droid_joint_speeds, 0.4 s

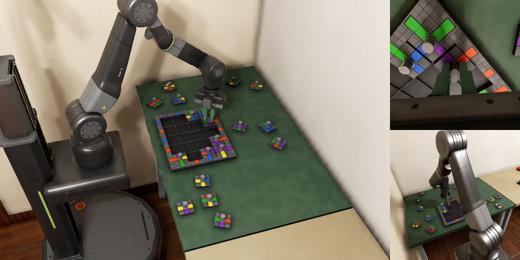R joints -13 39 92 -4 54 -38, 524 30 40, -7 -7 -99, 80 -60 -1, 14. Torso joints 389. Base. Camera 143 -1078 1079, 20 70 -69, 96 -28 0

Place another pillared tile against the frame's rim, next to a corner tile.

[0.06, -0.05, 0.11, 0.14, -0.27, -0.15, 0.92, 0.000, 0.000, 0.000, 0.000]
